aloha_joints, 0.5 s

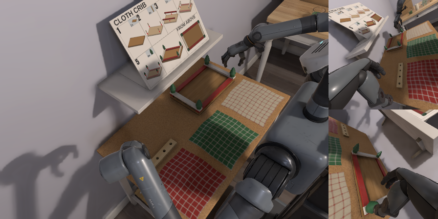R joints 95 107 -113 115 119 -30 -32, 526 -389 147, 5 1 -100, 78 62 5, 57, tips 17 10 123, 27 83 125, 6 84 125, -13 40 66. L joints 1 60 33 121 98 -97 -25, 445 385 274, 2 -4 -100, -62 78 -4, 58, tips 17 -10 123, 27 -84 125, 6 -84 124, -13 -40 67. Torso joints 644. Base. Camera 52 583 1058, 47 -43 -77, -74 -66 -9
[0.011, 1.054, 0.582, 2.105, 1.713, -1.699, -0.442, 0.60, 0.017, -0.010, 0.123, 0.027, -0.084, 0.125, 0.006, -0.084, 0.124, -0.013, -0.040, 0.067, 1.666, 1.870, -1.968, 2.010, 2.081, -0.525, -0.561, 0.60, 0.017, 0.010, 0.123, 0.027, 0.083, 0.125, 0.006, 0.084, 0.125, -0.013, 0.040, 0.066, 0.644, 0.000, 0.000, 0.000]

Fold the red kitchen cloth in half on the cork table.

[0.008, 1.053, 0.587, 2.107, 1.714, -1.700, -0.443, 0.60, 0.017, -0.010, 0.124, 0.027, -0.084, 0.125, 0.006, -0.084, 0.124, -0.013, -0.040, 0.066, 1.665, 1.864, -1.966, 2.009, 2.077, -0.523, -0.554, 0.60, 0.017, 0.010, 0.123, 0.027, 0.083, 0.125, 0.006, 0.083, 0.125, -0.013, 0.041, 0.066, 0.644, -0.096, -0.012, 0.244]
